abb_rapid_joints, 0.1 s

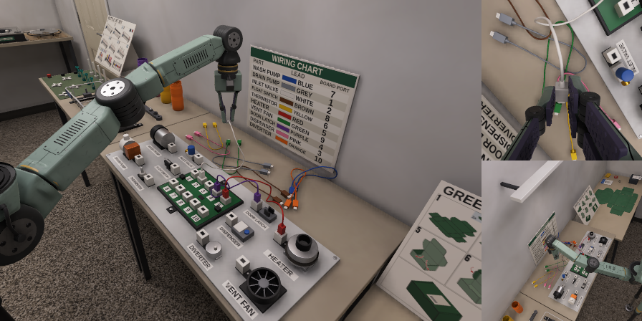R joints -27 110 89 33 77 109 117, 878 105 1034, -3 -5 -100, -82 58 0, 15. Torso joints 621. Base. Camera 314 -561 1450, 57 60 -57, 74 -67 3
MoveAbsJ [-27.4,110.2,88.8,32.6,76.8,109.0,117.3], vmax, fine, tool0;
g_MoveTo 15.0;
Set_torso [620.7];
Set_base [0.0,0.0,0.0];

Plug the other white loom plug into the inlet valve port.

MoveAbsJ [-28.9,109.7,88.5,28.0,70.5,110.6,101.8], vmax, fine, tool0;
g_MoveTo 0.1;
Set_torso [619.6];
